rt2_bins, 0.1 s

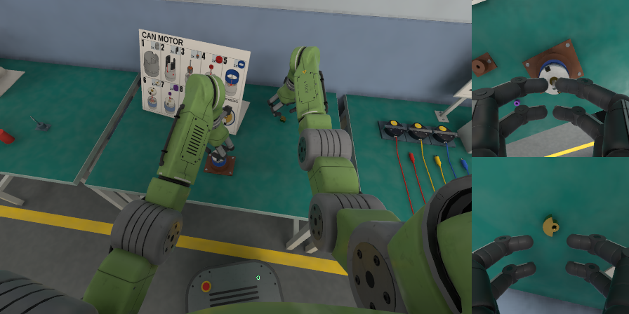R 689 -289 42, 17 3 -98, -17 98 0, 36, tips 18 -26 131, 18 26 131, -18 26 131, -18 -26 131. L 499 -3 95, 4 -2 -100, -70 -71 -1, 7, tips 19 12 130, 18 -10 129, -18 -11 129, -18 11 129. Base. Camera 102 -12 691, 52 -8 -85, -15 -99 0

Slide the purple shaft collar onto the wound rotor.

0 128 128 128 128 128 128 183 128 128 128 128 128 128 128 128 128 128 128 128 131 144 125 121 117 136 203 128 128 129 128 128 128 128 128 128 128 128 128 128 128 128
